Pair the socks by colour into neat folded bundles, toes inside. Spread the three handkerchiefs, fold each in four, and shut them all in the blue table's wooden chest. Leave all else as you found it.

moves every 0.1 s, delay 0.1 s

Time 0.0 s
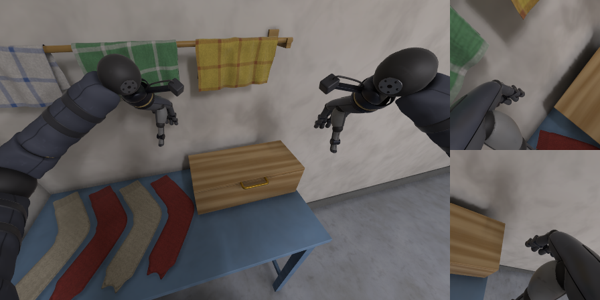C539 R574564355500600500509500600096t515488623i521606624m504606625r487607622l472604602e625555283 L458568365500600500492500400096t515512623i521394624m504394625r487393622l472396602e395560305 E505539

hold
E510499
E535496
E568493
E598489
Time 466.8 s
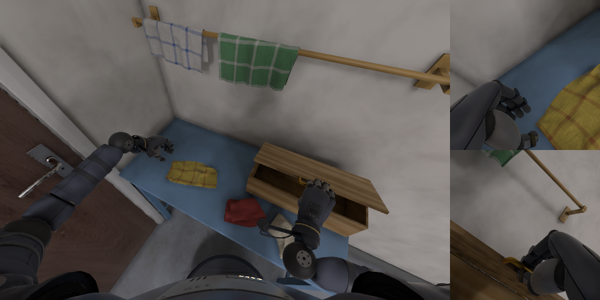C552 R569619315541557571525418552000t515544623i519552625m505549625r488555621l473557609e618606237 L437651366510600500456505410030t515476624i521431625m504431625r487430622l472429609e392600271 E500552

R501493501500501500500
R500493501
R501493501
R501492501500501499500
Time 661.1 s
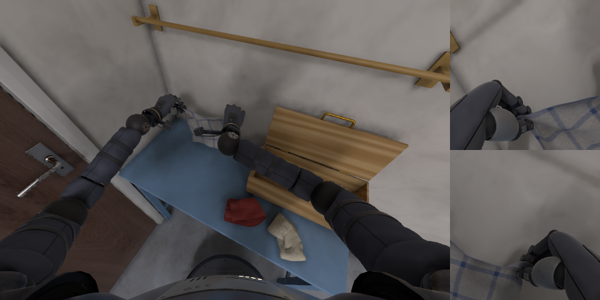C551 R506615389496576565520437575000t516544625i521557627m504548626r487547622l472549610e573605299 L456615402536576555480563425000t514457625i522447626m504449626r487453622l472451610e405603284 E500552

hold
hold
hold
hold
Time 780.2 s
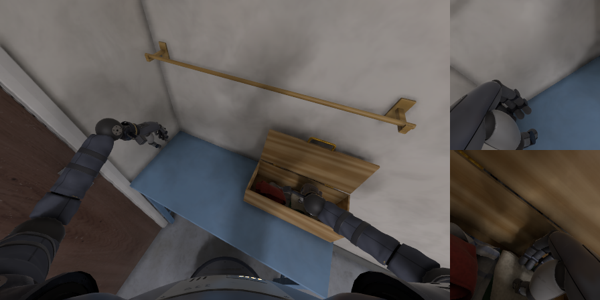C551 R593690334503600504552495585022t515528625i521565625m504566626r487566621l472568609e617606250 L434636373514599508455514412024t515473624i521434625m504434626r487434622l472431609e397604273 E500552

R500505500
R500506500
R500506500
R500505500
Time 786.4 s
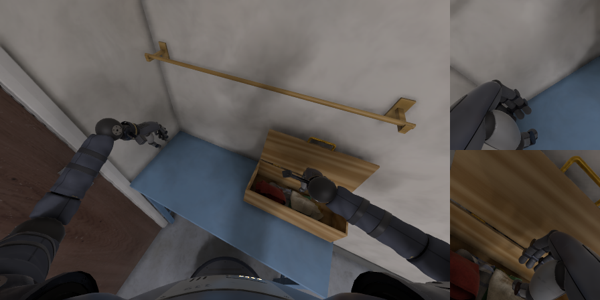C551 R582658335502600504548496588023t515529624i521566625m504567625r487565622l472567609e623600253 L434636374514599509455514412024t515473624i521434625m504434626r487434622l472431609e396604273 E500552

R480512510498499501500t500500501i500499501m500498501
R481513509498500501500t500502500i500499500m500499500
R483514508498500501500t500499501m500499501e486511512
R484515508498499502500i500499500m500499500
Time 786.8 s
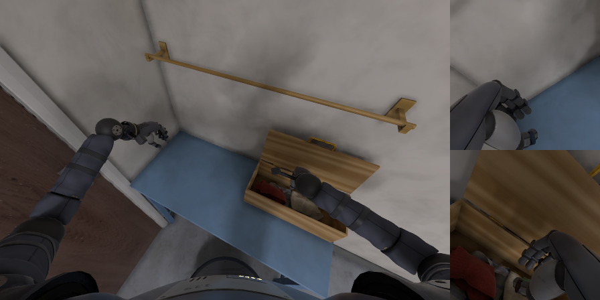C551 R573664339500600500547500588020t515530624i521565625m504565625r487565622l472567609e616606258 L434636373514599508455514412024t515473624i521434625m504434626r487434622l472431609e397604273 E500552

R485516508
R486516507499499501500
R486517506498499501500
R487519506498500501500
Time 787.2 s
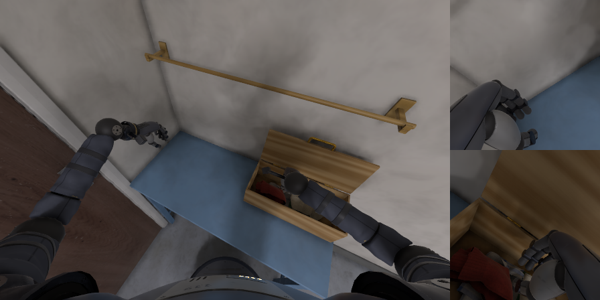C551 R567671342498600497546503589020t515529625i521564625m504565625r487565622l472567609e609611262 L434636373514599508455514412024t515473624i521434625m504434626r487434622l472431609e396604273 E500552

R488521506498500501500
R490521505498499501500
R493517504
R495512503
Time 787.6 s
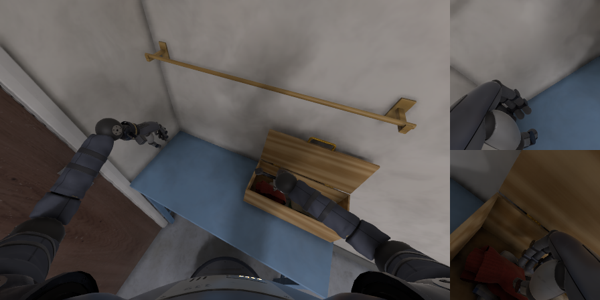C551 R562680344497600494545507589020t515529625i521564625m504565625r487565622l472567609e603614264 L434636373514599508455514412024t515473624i521434625m504434626r487434622l472431609e397604273 E500552

R497506501500500501500
hold
R501500499500500500500
hold
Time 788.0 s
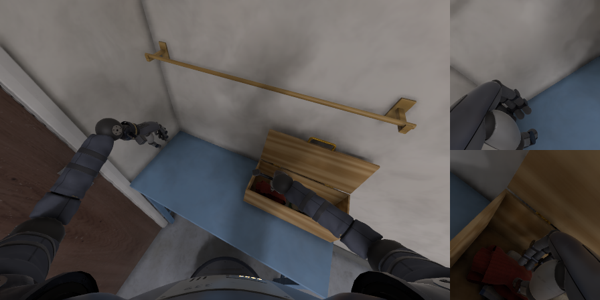C551 R561683345496600494545507589020t515529625i521564625m504565625r487565622l472567609e602615264 L434636373514599508455514412024t515473624i521434625m504434626r487434622l472431609e397604273 E500552

R500500500
hold
R500501500
R500504500
R500505500
R500505500
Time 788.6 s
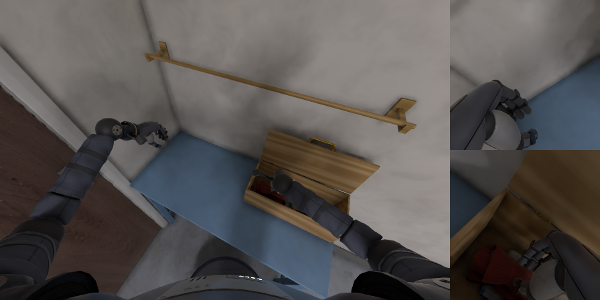C551 R561684345497600494545507589020t515529625i521564625m504565625r487565622l472567609e601615264 L434636373514599508455514412024t515473624i521434625m504434626r487434622l472431609e397604273 E500552

R500506499
R500506499
R500505500
R500505500
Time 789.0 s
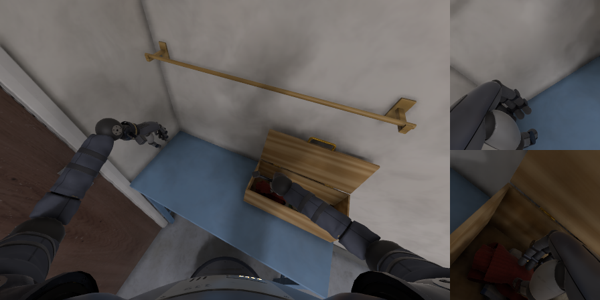C551 R561686345497600494545507589020t515529625i521564625m504565625r487565622l472567609e600616264 L434636373514599508455514412024t515473624i521434625m504434626r487434622l472431609e397604273 E500552

R500506500
R500506500
R500505500
R500505500
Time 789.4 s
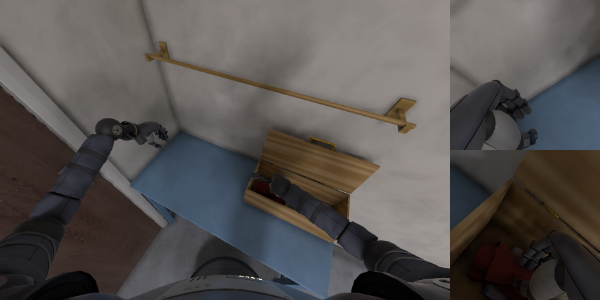C551 R561689345496600494545507589020t515529625i521564625m504565625r487565622l472567609e599616264 L434636373514599508455514412024t515473624i521434625m504434626r487434622l472431609e397604273 E500552

R500506500
R500506500
R500505500
R500505500e499499503
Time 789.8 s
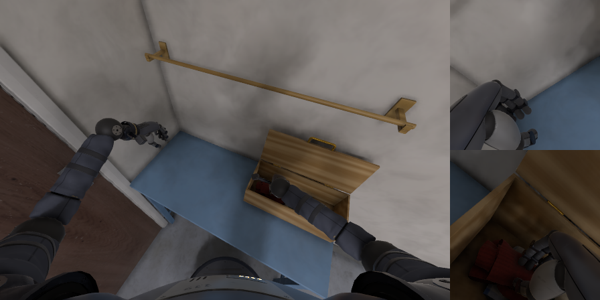C551 R561692345497600494545507589020t515529625i521564625m504565625r487565622l472567609e598617264 L434636373514599508455514412024t515473624i521434625m504434626r487434622l472431609e397604273 E500552

R500506500
R500506500
R500506500
R500505500
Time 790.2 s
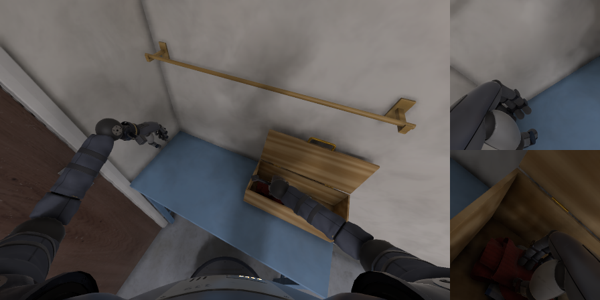C551 R561694345497600494545507589020t515529625i521564625m504564625r487565622l472567609e597617265 L434636373514599508455514412024t515473624i521434625m504434626r487434622l472431609e397604273 E500552

R500504500
R500503500
Ri500501500
hold
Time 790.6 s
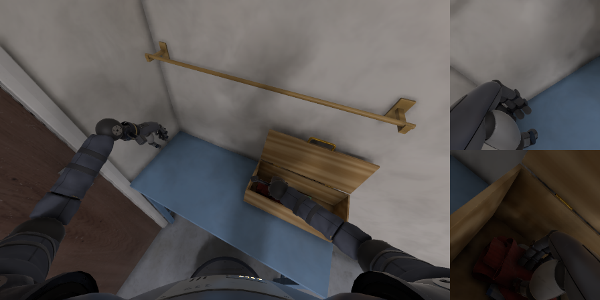C551 R561696345497600494545507589020t515529624i521564625m504564625r487565622l472567609e597617265 L434636374514599508455514412024t515473624i521434625m504434626r487434622l472431609e397604273 E500552

hold
Rt500500499
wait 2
R500501500i500501500
Rt500499500
R500501500t500503500i500498500m500499500r500494500l500494500
Rt501507498i500496499m500498499
R500502500t501511498i500495499m500497499
Rt500507498
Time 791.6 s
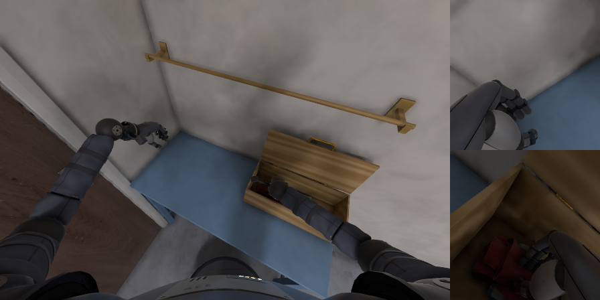C551 R561696345497600494545507589014t516533623i521562625m504563625r487560622l472561609e597617265 L434636374514599508455514412024t515473624i521434625m504434626r487434622l472431609e397604273 E500552

Rt500502500i500498500m500499500
Rt500499500r500498500l500499500
Rt500498501i500500501
Rt500498501m500500501l500498500
Rt500497501
Rt500498501m500499501r500498500
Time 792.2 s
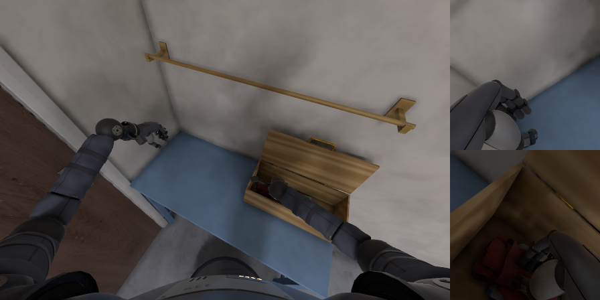C551 R561696345497600494545507589012t516533624i521560625m504561625r487557622l472559609e597617265 L434636374514599508455514412024t515473624i521434625m504434626r487434622l472431609e397604273 E500552

Rl500499500
Rl500499500
Rr500498499l500498500
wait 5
R500499500
R500495501t499499500r500501500l500502500
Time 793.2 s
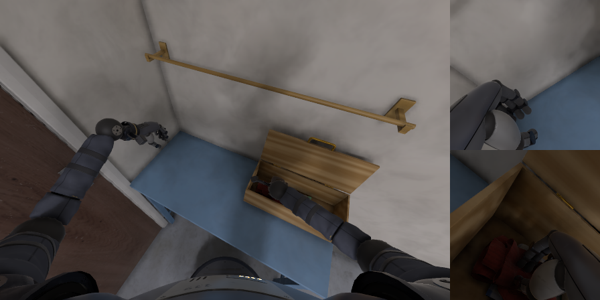C551 R561696345497600494545507589012t516533624i521560625m504560625r487555621l472556609e597617265 L434636374514599508455514412024t515473624i521434625m504434626r487434622l472431609e397604273 E500552

R501489502t499496500i500504500m500504500r500507501l500507500
R501482501t499493500i500507500m500507500r501509500l500512500
R500477500i500508500m500507500r501509500
R500476500500500499500t500496500i500505500r500508500l500508500
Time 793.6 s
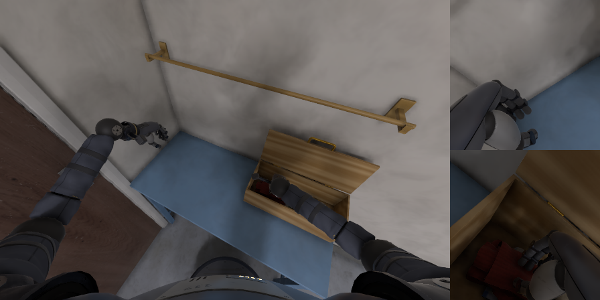C551 R561689345497600494545507589024t515527624i521566625m504566625r488563621l472567609e599616265 L434636373514599508455514412024t515473624i521434625m504434626r487434622l472431609e397604273 E500552

R502476499501500499500m500502500
R503475499502500499500
R504475498503499499500
R505476498503499498500e513492499
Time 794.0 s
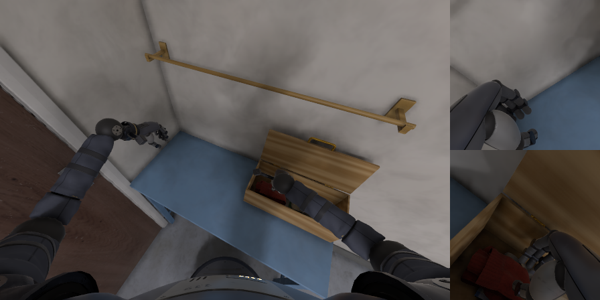C551 R562677345498600497545503589027t515526624i521568625m504568625r487569622l472571609e604614263 L434636373514599508455514412024t515473624i521434625m504434626r487434622l472431609e397604273 E500552

R506477498503500498500
R506476498503500498500
R507477498502500497500
R507477498502500497500
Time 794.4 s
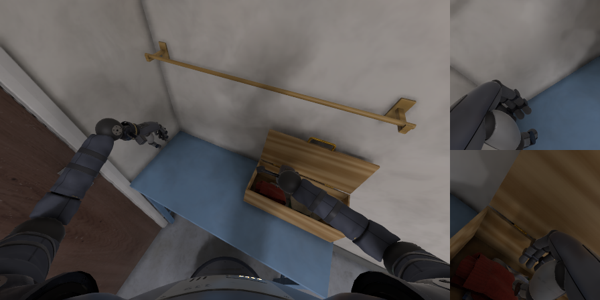C551 R565667344502600501544498590027t515526624i521568625m504568625r487569622l472571609e609611263 L434636373514599508455514412024t515473624i521434625m504434626r487434622l472431609e397604273 E500552

R508477498502500497500
R509478497502500496500
R510478498503500496500
R508482498502500497500
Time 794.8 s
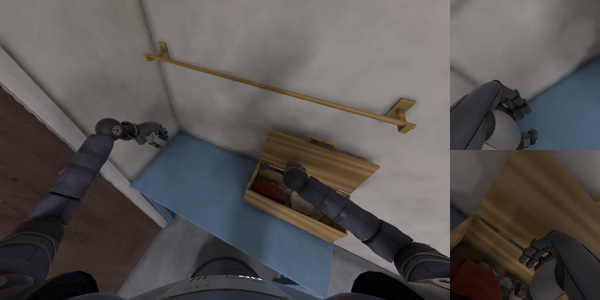C551 R569657344507600506544492589027t515526624i521568625m504568625r487569622l472571609e613608262 L434636373514599508455514412024t515473624i521434625m504434626r487434622l472431609e396604273 E500552

R506488498501500498500
R503494500501500499500
hold
hold
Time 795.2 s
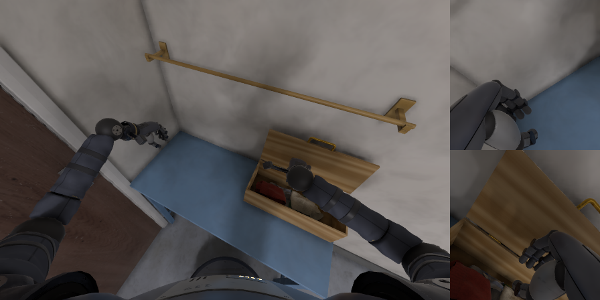C551 R571653343509599507544490589027t515526624i521568625m504568625r487569622l472571609e614606261 L434636373514599508455514412024t515473624i521434625m504434626r487434622l472431609e397604273 E500552

hold
R502494499502501498500e502497502
R503487499504501496500
R505480499505500494500
R507475498507501492500
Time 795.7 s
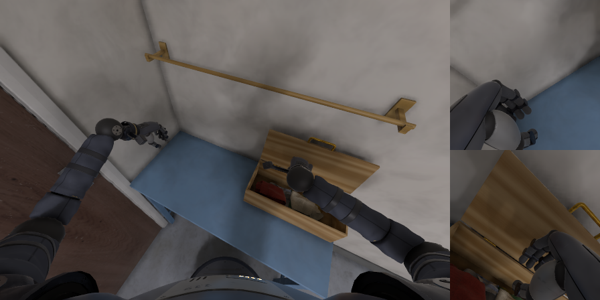C551 R572648343515598512544483588027t515526624i521568625m504568625r487569622l472571609e615605262 L434636373514599508455514412024t515473624i521434625m504434626r487434622l472431609e397604273 E500552

R508474499508501491500
R507476500508501491500
R507477502507502492500
R507478502507502492500
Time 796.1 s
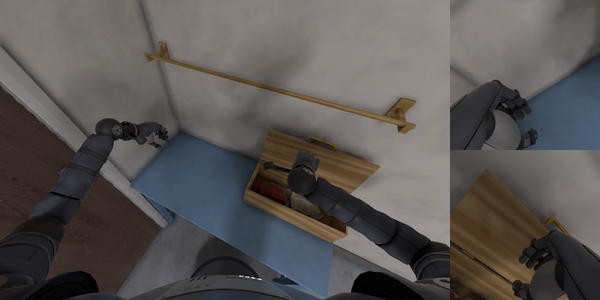C551 R576637344528593523543467584027t515526624i521568625m504568625r487569622l472571609e616604262 L434636374514599508455514412024t515473624i521434625m504434626r487434622l472431609e397604273 E500552

R506479503508502491500e502496505
R506480504508502491500
R506479506508502492500
R505479506507502492500
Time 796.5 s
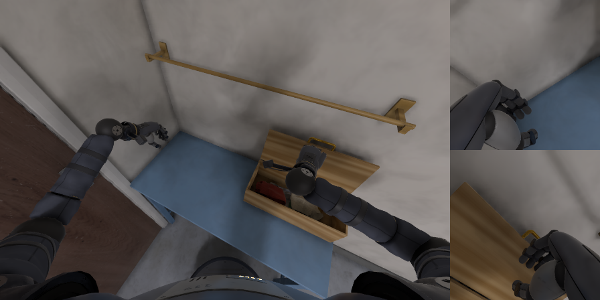C551 R579627346540585533540451578027t515526624i521568625m504568625r487569622l472571609e617603264 L434636373514599508455514412024t515473624i521434625m504434626r487434622l472431609e397604273 E500552

R506480507507502491500
R506482509508503491500
R507486510508503492500
R508490512508503492500
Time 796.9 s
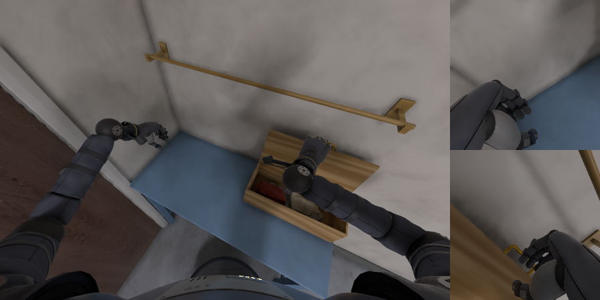C551 R583619350552575540535438570027t515526624i521568625m504568625r487569622l472571609e615603267 L434636373514599508455514412024t515473624i521434625m504434626r487434622l472431609e397604273 E500552

R510494515508502493500
R511498516507502494500
R510500515506502495500
R508501513504501496500e500498506
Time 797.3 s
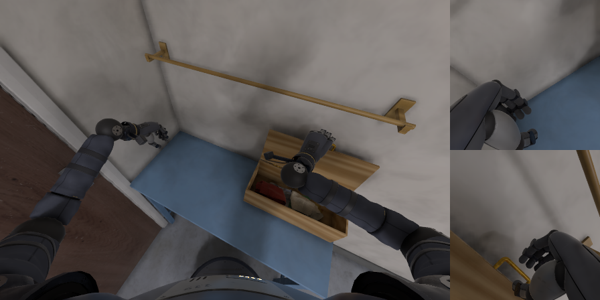C551 R587617356560566546531428562027t515526624i521568625m504568625r487569622l472571609e615603269 L434636373514599508455514412024t515473624i521434625m504434626r487434622l472431609e397604273 E500552

R505500507502500498500
hold
hold
hold
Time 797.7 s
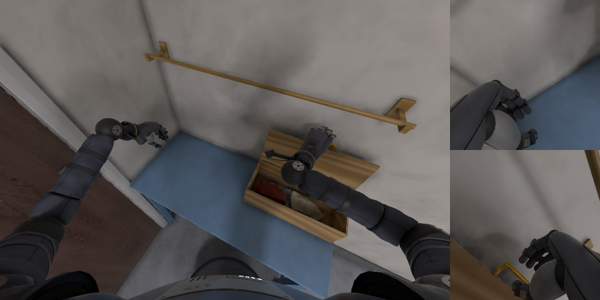C551 R589617359562563547530426560027t515526624i521568625m504568625r487569622l472571609e615602270 L434636373514599508455514412024t515473624i521434625m504434626r487434622l472431609e396604273 E500552

hold
hold
R501501501
R502502502
R503502502
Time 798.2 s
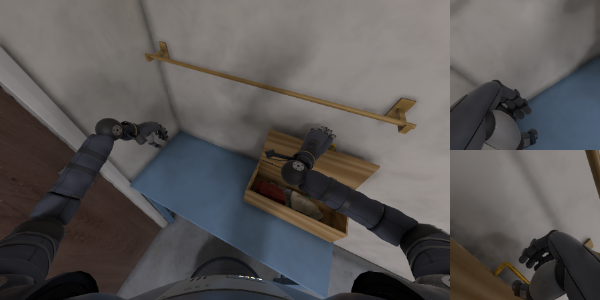C551 R589617359562563547530426560027t515526624i521568625m504568625r487569622l472571609e615602270 L434636373514599508455514412024t515473624i521434625m504434626r487434622l472431609e397604273 E500552

R503502502
R504503503
R504503503
R504503503
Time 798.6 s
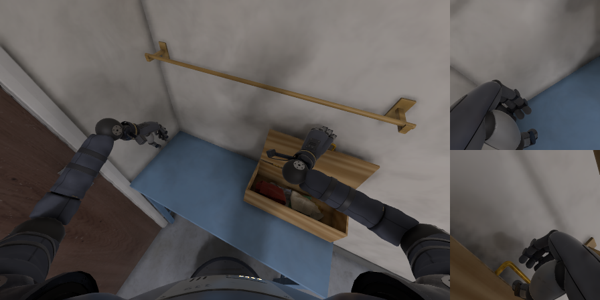C551 R591618361562563547530426560027t515526624i521568625m504568625r487569622l472571609e615602270 L434636373514599508455514412024t515473624i521434625m504434626r487434622l472431609e396604273 E500552

R503503503501500500500
R503503503
R503503502
R504503503
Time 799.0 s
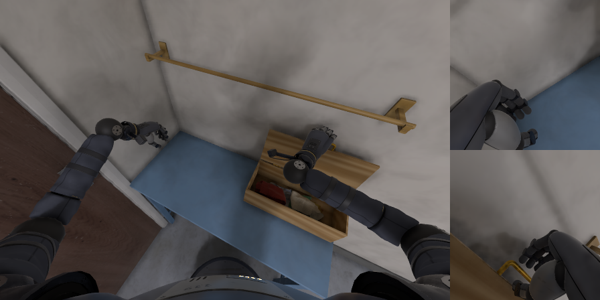C551 R592620362562562548530425559027t515526624i521568625m504568625r487569622l472571609e615602270 L434636373514599508455514412024t515473624i521434625m504434626r487434622l472431609e397604273 E500552

R504503503
R504502503
R503502503
R504503503
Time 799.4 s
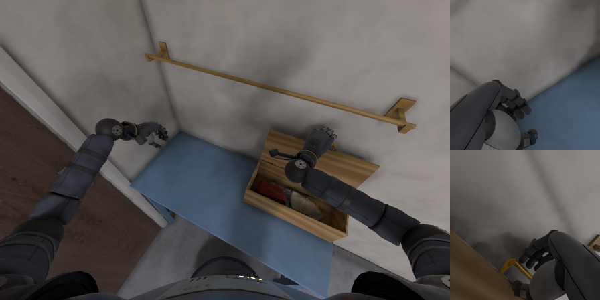C551 R594621363562563548530425559028t515525624i521568625m504568625r487569622l472571609e615601270 L434636374514599509455514412024t515473624i521434625m504434626r487434622l472431609e397604273 E500552

hold
Rt501500501
hold
hold
Ri500496500m500496500r500495500l500495500
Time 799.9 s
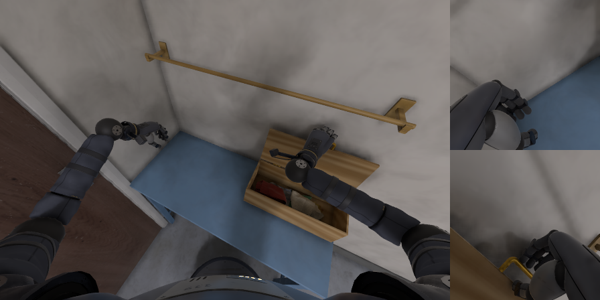C551 R594621364562563548530425559027t515526625i521568625m504568625r487569622l472571609e615601270 L434636374514599509455514412024t515473624i521434625m504434626r487434622l472431609e397604273 E500552

Ri500495500m500495500r500494500
Ri500495500m500495500r500494500l500495500
Ri500495500m500495500r500494500l500494500
Ri500495500m500495500r500494500l500494500
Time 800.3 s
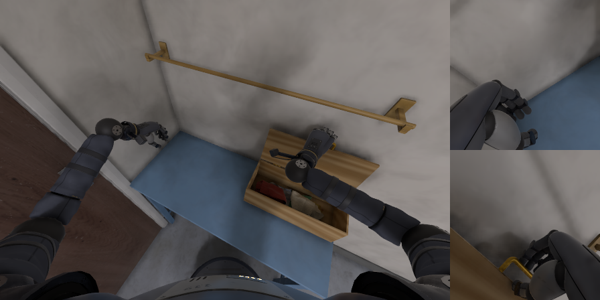C551 R594621364562563548530425559022t515526625i521563625m504563626r487562622l472566609e616601270 L434636374514599509455514412024t515473624i521434625m504434626r487434622l472431609e397604273 E500552

Ri500495500m500500499r500494500l500494500
Rt500503499i500498499m500498499l500495500
Rt501513497i500496498m500496498
Rt502522494i499491497m500493498r501497499
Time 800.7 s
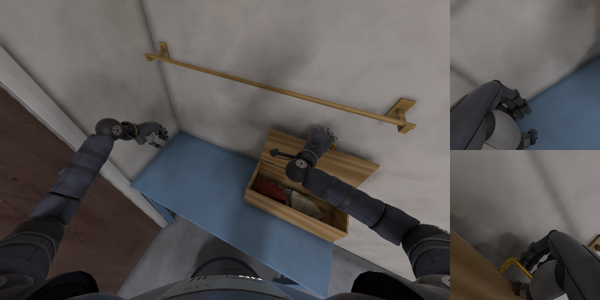C551 R594621364562563548530425559020t514526624i521560625m504562625r487557622l472558609e616601270 L434636374514599509455514412024t515473624i521434625m504434626r487434622l472431609e397604273 E500552

Rt503528490i499487495m500492497r501495498
Rt504526491
hold
Rt505523492
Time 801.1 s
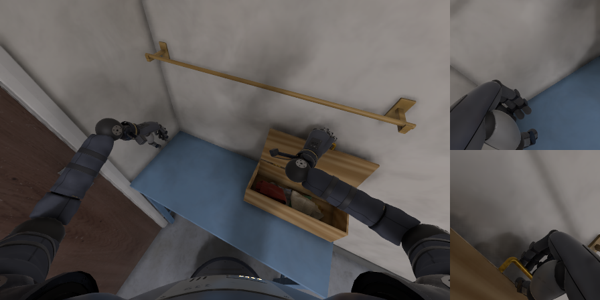C551 R594621364562563547530426560015t512531623i521560625m503562626r487557622l472557609e616601270 L434636374514599509455514412024t515473624i521434625m504434626r487434622l472431609e397604273 E500552

hold
R501501501501500500500
Rt505522493m501492497
R499500500t502509497i500497499m501498499r500500499l500502500
R498499500t501499501i500504501m500503500r500505500l500506500
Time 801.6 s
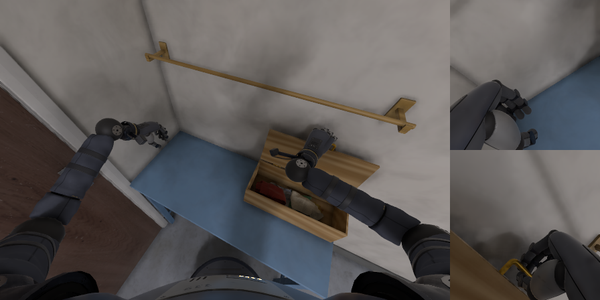C551 R594621364562563547530425560001t515539621i520554623m504558624r488555621l472557609e615601270 L434636374514599509455514412024t515473624i521434625m504434626r487434622l472431609e397604273 E500552

R498498500t500491503i501509502m500506501r500508500l500507500
R499496500t500490503i501509502r500508501l500507500
R500497501
R501499502i500502500
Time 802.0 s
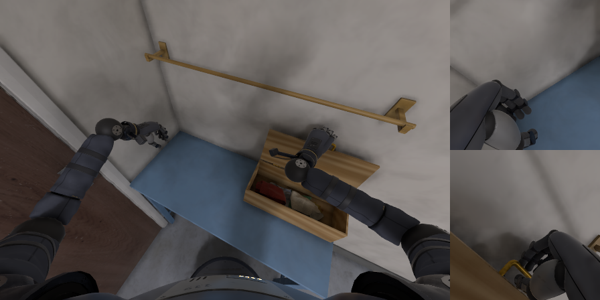C551 R593620364562563548530425559017t515531624i521563625m504563625r488564622l472565609e615601270 L434636373514599508455514412024t515473624i521434625m504434626r487434622l472431609e397604273 E500552

R502500502t500499500
R502501502
R503502502
R503503501
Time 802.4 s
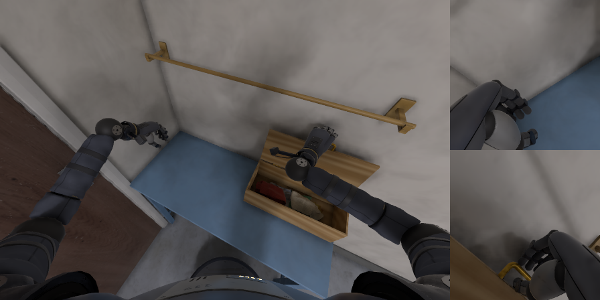C551 R594620365562563548530425559019t515529625i521564625m504564625r488565622l472566609e615601270 L434636373514599508455514412024t515473624i521434625m504434626r487434622l472431609e396604273 E500552

R502503501
R502503501
hold
hold
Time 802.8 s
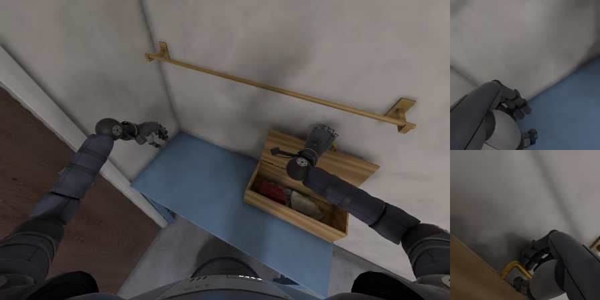C551 R595621365562563548530425559017t515531624i521564625m504564625r488565622l472566609e616601271 L434636374514599509455514412024t515473624i521434625m504434626r487434622l472431609e397604273 E500552

hold
Rt500503500i500496500m500496500r500494500l500494500
hold
Rt500503500i500496500m500495500r500494500l500494500
Rt500503500i500496500m500495500r500494500l500494500
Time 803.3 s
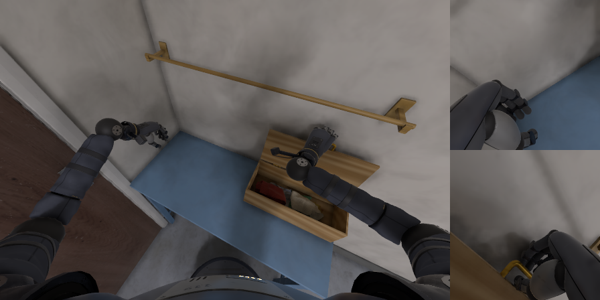C551 R595621365562563548530425559011t515534624i521560625m504560625r488559622l472561610e615601270 L434636373514599508455514412024t515473624i521434625m504434626r487434622l472431609e397604273 E500552

Rt500503500i500496500m500495500r500494500l500494500
Rt500503500i500496500m500495500r500494500l501494500
Rt500504500i500495500m500495500
Ri500495500m500495500r500499499
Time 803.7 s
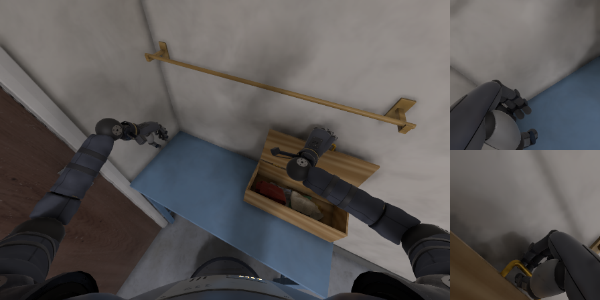C551 R595621365562563548530425559002t515537624i521556625m504554625r487554623l472554610e615601270 L434636373514599508455514412024t515473624i521434625m504434626r487434622l472431609e397604273 E500552

Ri500495500m500497500
Rt501508497i499497498m500499499r500497499l500497500
Rt502517493i499493496m500498498r501497499
Rt503523489i499491495m500496497r501496498
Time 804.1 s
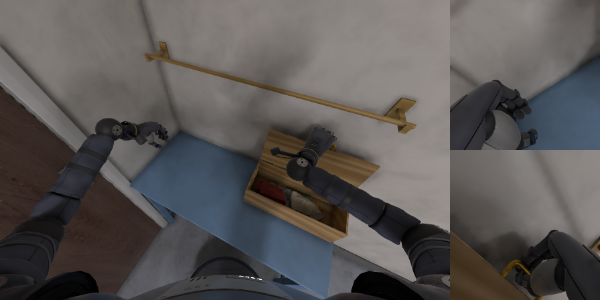C551 R595622365562563548530425559000t515540624i521551625m504550625r487554622l473552610e615601270 L434636373514599508455514412024t515473624i521434625m504434626r487434622l472431609e396604273 E500552

R500499500r501495498
Rt503521490i499490495m500496498
Ri499490496r500496498
Rr501495498
Rt503521491
Rr501496498
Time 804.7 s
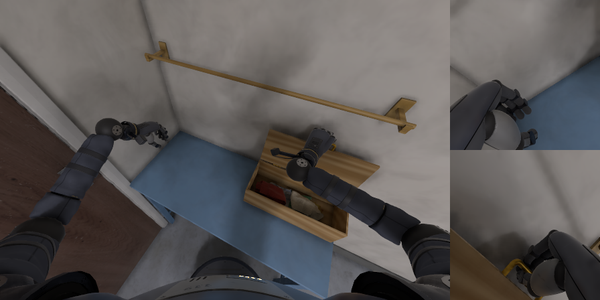C551 R595622365562563548530425559000t515542623i520550624m504548623r488554622l473550610e615601270 L434636373514599508455514412024t515473624i521434625m504434626r487434622l472431609e396604273 E500552

Rl500499500
R499498499i500490495
R498497498499501500500
R497497496t503522490
R496497493501500501500
R495497491i498491496
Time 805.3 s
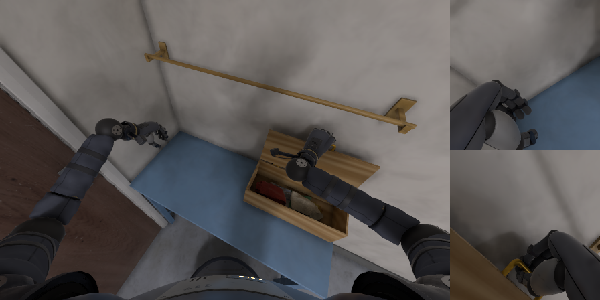C552 R594622363562563548530425559000t515542623i522550624m504548623r488554622l473549610e615601269 L434636373514599508455514412024t515473624i521434625m504434626r487434622l472431609e396604273 E500552

R494497489501499501500
R493497488501499501500e504497496
R493497486501499501500
R492498485501499501500
